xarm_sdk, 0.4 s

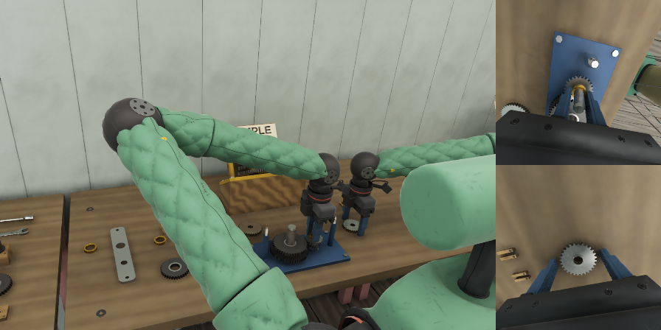R 633 -223 15, 0 0 -100, -100 0 0, 80. L 561 -35 66, 0 0 -100, -100 0 0, 25. Base. Camera -244 484 768, 83 -32 -47, -33 -94 6
right.set_servo_cartesian([632.8, -223.5, 14.6, 179.9, -0.1, -89.8])
right.set_gripper_position(617)
left.set_servo_cartesian([560.6, -35.5, 66.1, 180.0, 0.1, -89.7])
left.set_gripper_position(191)
base.move(0.0, 0.0, 0.0)

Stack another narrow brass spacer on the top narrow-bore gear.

right.set_servo_cartesian([632.6, -223.4, 14.7, 179.9, -0.1, -89.8])
left.set_servo_cartesian([560.2, -35.0, 61.8, 179.9, 0.2, -89.7])
left.set_gripper_position(0)
base.move(0.2, 0.1, 0.0)
